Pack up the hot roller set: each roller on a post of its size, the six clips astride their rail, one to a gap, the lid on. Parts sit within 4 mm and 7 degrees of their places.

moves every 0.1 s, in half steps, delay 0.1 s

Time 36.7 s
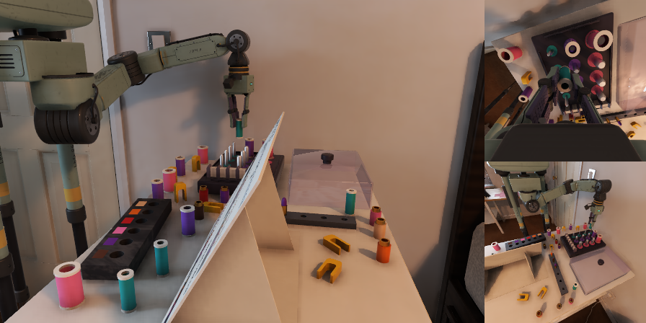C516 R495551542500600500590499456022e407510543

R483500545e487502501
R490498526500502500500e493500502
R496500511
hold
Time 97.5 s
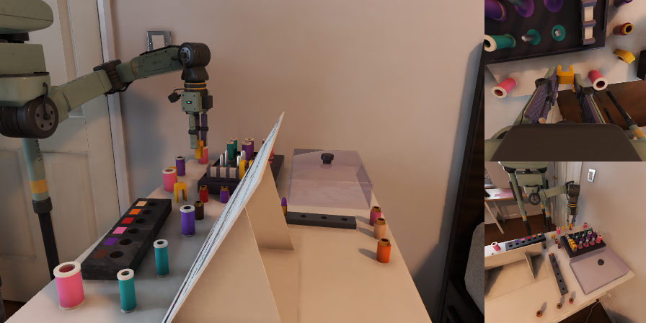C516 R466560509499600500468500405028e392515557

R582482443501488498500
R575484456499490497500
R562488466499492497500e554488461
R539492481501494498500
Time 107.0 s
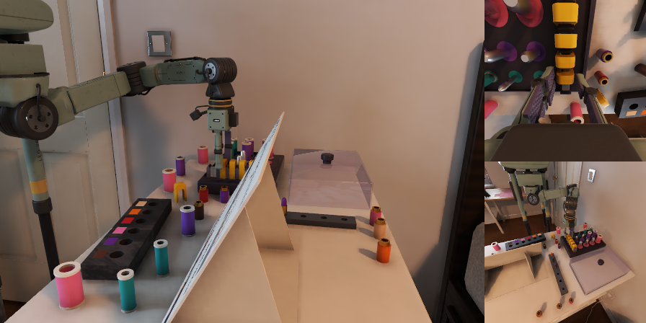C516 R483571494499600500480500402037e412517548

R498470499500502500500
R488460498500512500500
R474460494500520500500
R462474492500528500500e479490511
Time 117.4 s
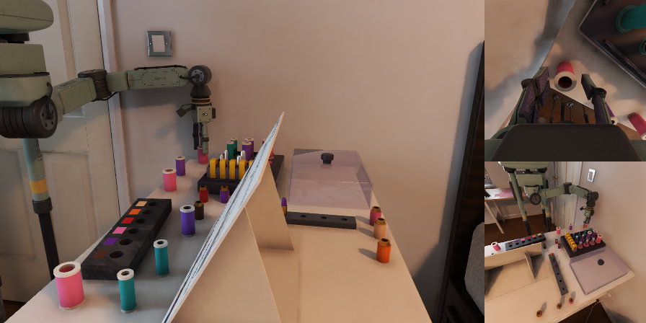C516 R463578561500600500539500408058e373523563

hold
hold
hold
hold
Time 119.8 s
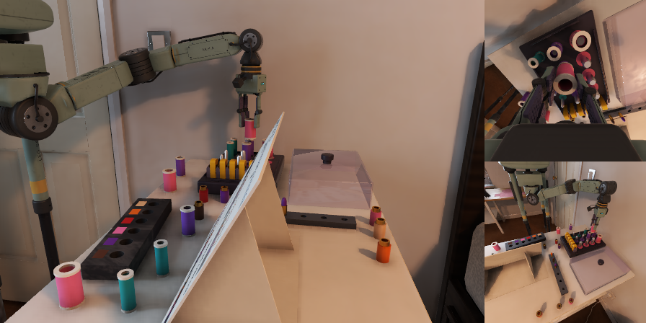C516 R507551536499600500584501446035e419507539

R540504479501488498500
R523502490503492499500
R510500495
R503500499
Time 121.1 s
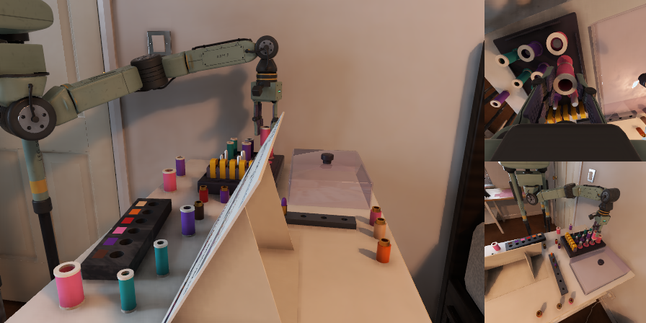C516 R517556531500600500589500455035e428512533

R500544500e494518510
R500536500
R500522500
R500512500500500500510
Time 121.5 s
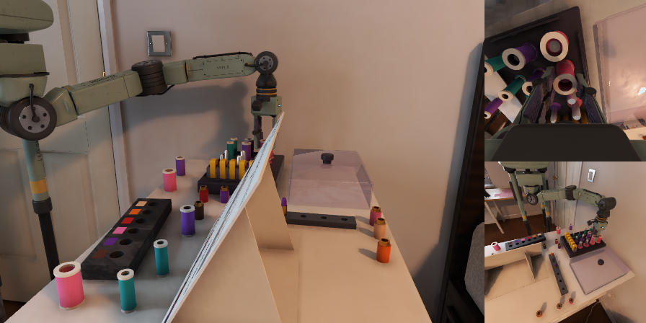C516 R517568531500600500589500455035e427516535

R500506500
R500504500
hold
hold
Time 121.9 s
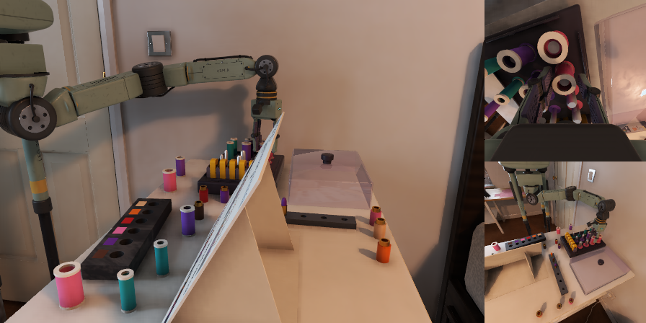C516 R517569531500600500589500455045e427517535

R500486500
R500466500
R496438500
R485422499e487458495
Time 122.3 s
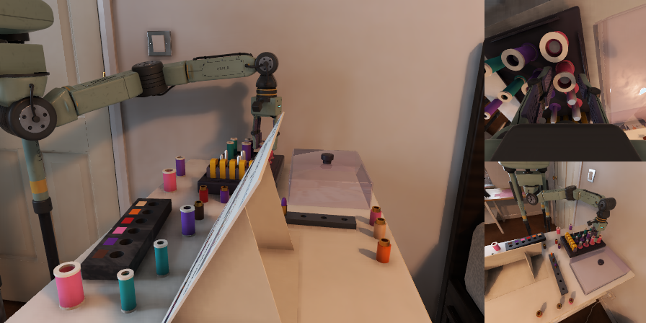C516 R517567531500600500589500455046e427516535

R450450496500498500500e454466532
R412492496500498500505e416482569
R394516496500498500500e401490576
R393522494497496501500e403496564
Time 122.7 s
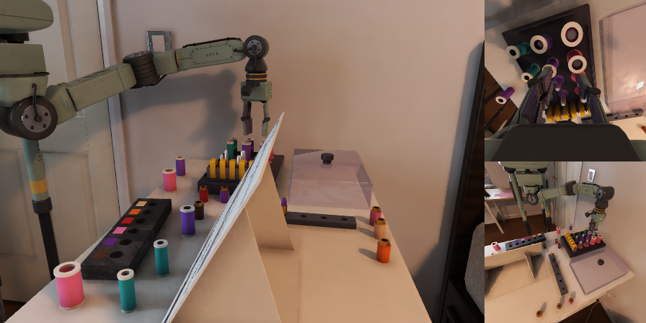C516 R506556530501600500590500456046e417509542

R391526493497496501500e404500555
R391526495499496502500e405504547
R391526495e406504539
R391526493497498501500e404504532
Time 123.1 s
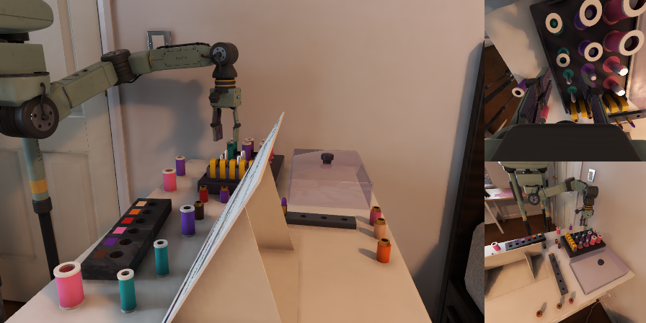C516 R483561529501600501591499459051e396508554

R398524493497496501500e410502523
R401524495
R417520494499498504500
R433516496
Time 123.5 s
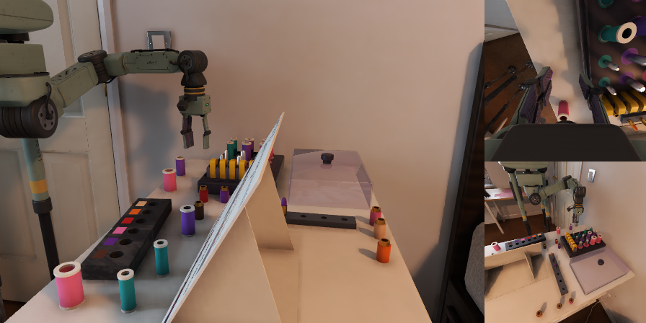C516 R460566528502600500592499461051e375509560

R454514497499498502500
R473508498
R488504498
hold
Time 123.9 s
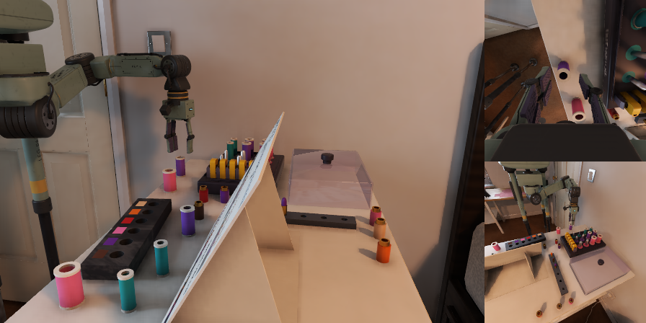C516 R450569527501600500592499462051e365511561

R500500500
hold
hold
R498512499e498498499
R497524497
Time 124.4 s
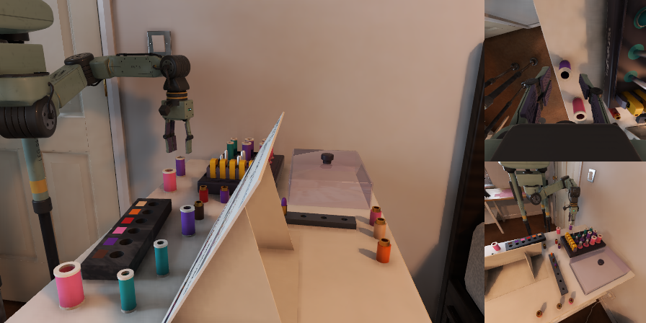C516 R449569527500600500592500462051e365511561

R499536497
R500544500
R500536500
R500520500499500502471
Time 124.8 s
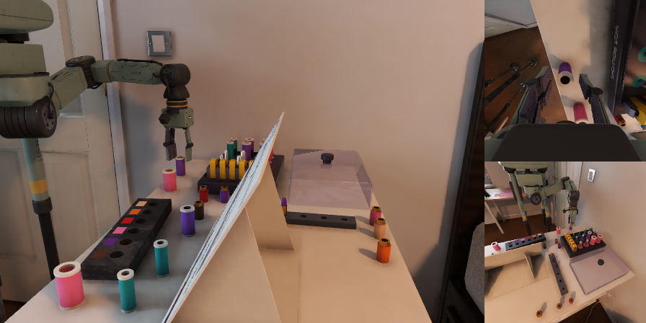C516 R448577527500600500592500462051e365513562

R500510500
hold
hold
R500500500
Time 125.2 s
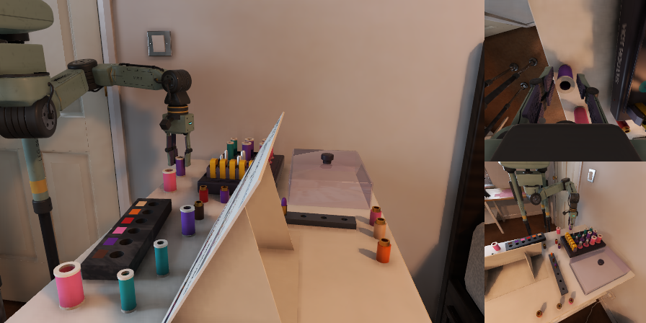C516 R448580527499600500592501462037e366515562

hold
hold
hold
R500500500501500498490
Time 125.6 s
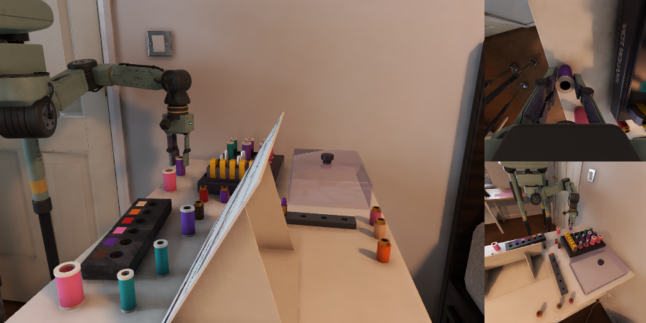C516 R448579527499600500592501462029e366515562

hold
hold
R500488500
R500470500
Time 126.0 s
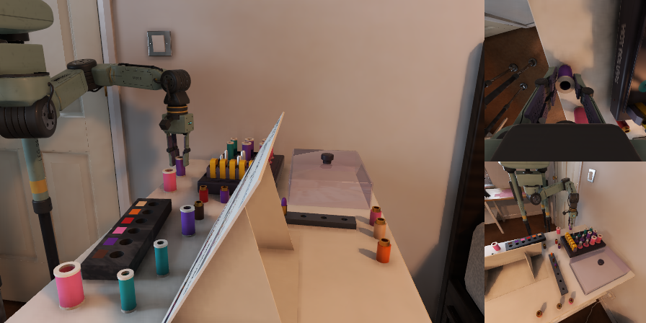C516 R448579527500600500592500462029e365515562

R506444500499502502500e505468491
R518422498e515458489
R541418494500502500500e540460485
R566430491500504500500e564468484
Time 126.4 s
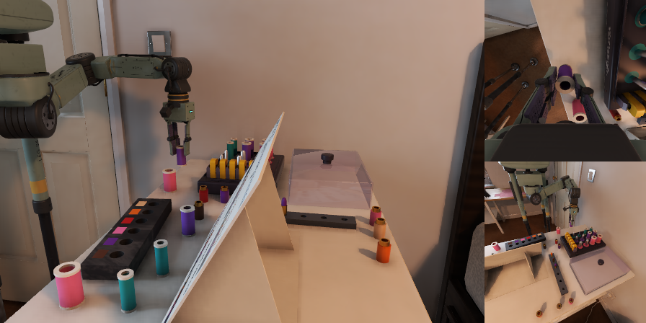C516 R450568526500600500592500461029e367509561

R586452488500504500500e584478481
R597470488500504500500e594488478
R599480487501504498500e596494472
R602484485e593500469
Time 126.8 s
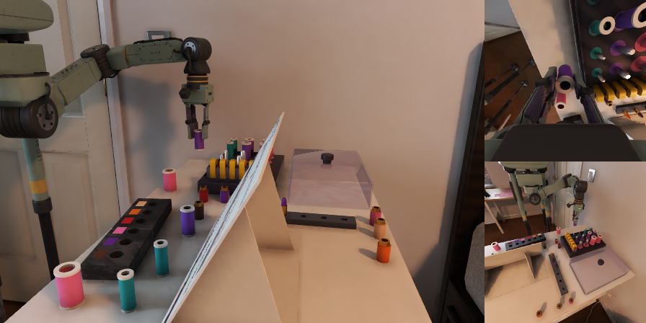C516 R467556524499600499591501458029e384504556

R599484487501504498500e589500463
R592486488e581500460
R579488489e567500464
R561492491503502497500
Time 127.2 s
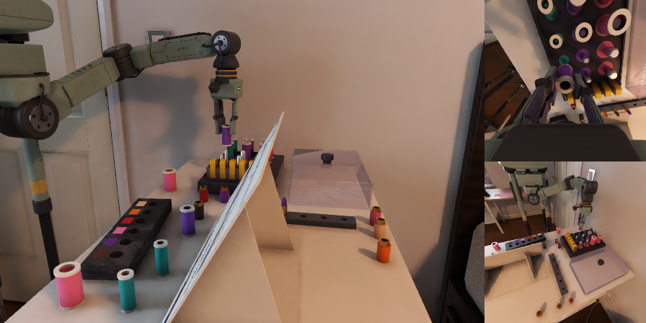C516 R488553521499600499590501456029e404504548

R540496496
R524498499
R511500500
hold
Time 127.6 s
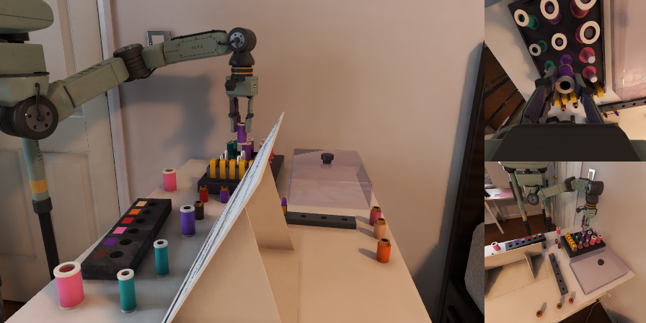C516 R498551520500600500590500455029e412504543

hold
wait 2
R502506501
R501516503
R501532503
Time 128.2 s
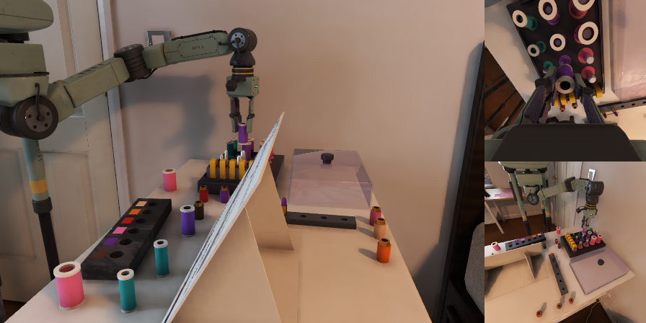C516 R499552520500600500590500455029e413505543

R501544503
R500550500e499520508
R500552500e499520508
R500546500e502520507
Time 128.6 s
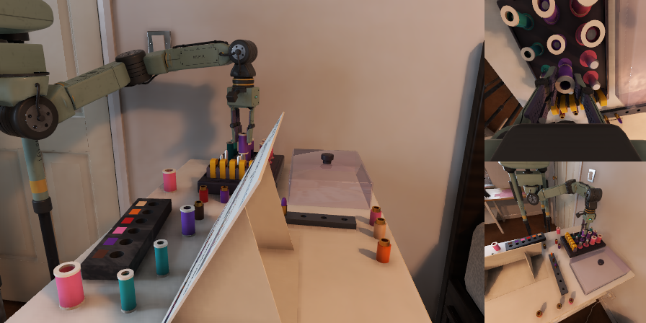C516 R499561520500600500590500456029e413509545

R500536500498500499500e500516506
R502522501
R502512501500500500513
R500506500
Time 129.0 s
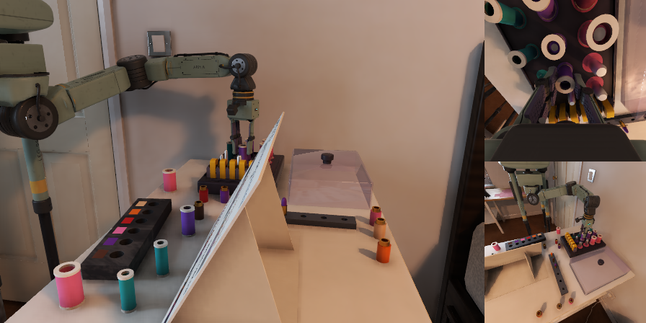C516 R499568520500600499590500455029e412512546

R502504501
hold
hold
hold
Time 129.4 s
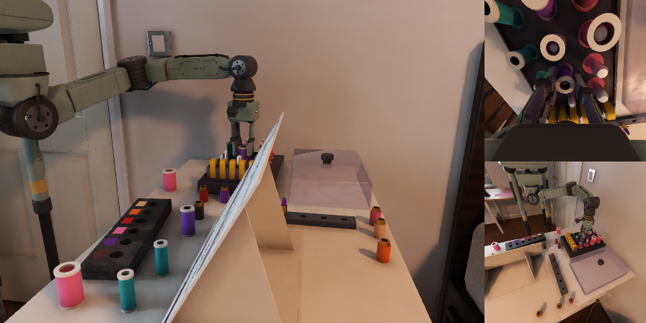C516 R499569520500600500590500455029e413513546

hold
hold
hold
R498484499
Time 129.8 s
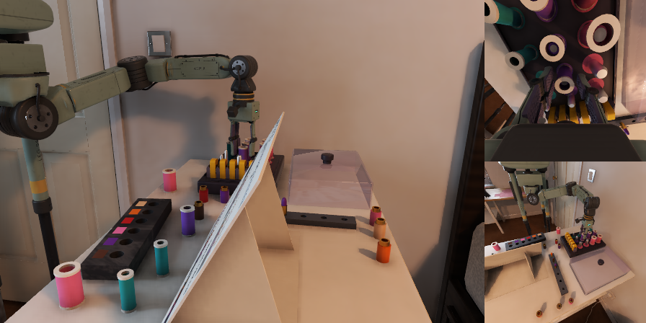C516 R499569520500600500590500455042e413513546

R498464499
R493436495
R482422491e488458493
R450456474500498500500e464466510
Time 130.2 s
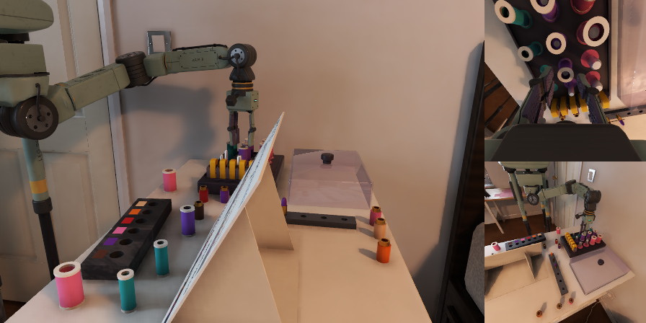C516 R498559519500600500589500455042e412510545

R418498458500496500516e442484529
R403524452e436494533
R401530451499498502500e437496530
R402530450499496502500e441498525
